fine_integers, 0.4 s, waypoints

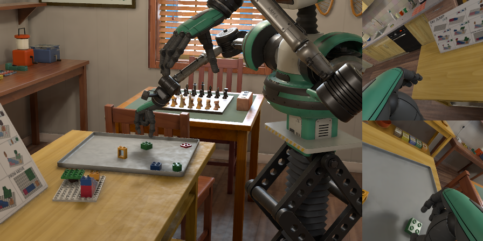R 396 -465 72, 1 0 -100, 54 -84 1, 28, tips 15 17 124, 15 76 125, 6 44 75, -10 40 66, -21 39 60. L 459 291 440, 0 0 -100, -100 0 0, 96, tips 15 12 123, 21 -106 124, 4 -106 125, -13 -107 122, -28 -104 102. Base. Camera 806 1404 637, -27 -93 -26, -96 28 2
39595,-46514,7214,30098,8804,126,2833,1517,1674,12445,1490,7645,12540,644,4369,7450,-995,4032,6591,-2147,3939,5988,45937,29074,44046,22201,-22172,-7,9600,1509,1203,12307,2108,-10567,12423,400,-10621,12530,-1251,-10691,12154,-2812,-10441,10220,0,0,0

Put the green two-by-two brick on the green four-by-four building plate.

38685,-47500,5214,30142,8710,41,2822,1506,1699,12444,1482,7663,12541,643,4370,7482,-997,4035,6569,-2094,3942,5919,46041,29125,44062,22214,-22201,4,9600,1509,1203,12307,2108,-10567,12423,400,-10620,12530,-1251,-10690,12154,-2812,-10440,10220,8,2,0
